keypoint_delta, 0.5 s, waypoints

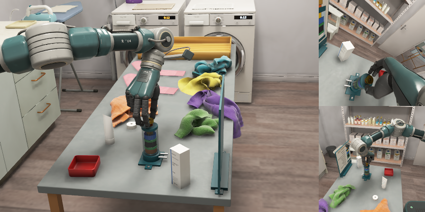R -54 497 1022, -1 100 0, -44 0 -90, 32, tips 15 23 124, 24 70 125, 6 70 125, -10 40 66, -21 39 59. Base. Camera 629, -2 41 91, 100 5 0

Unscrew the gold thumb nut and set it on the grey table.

R500499501512500485488500514t500500500i500500500m500499500r500500500l500500500
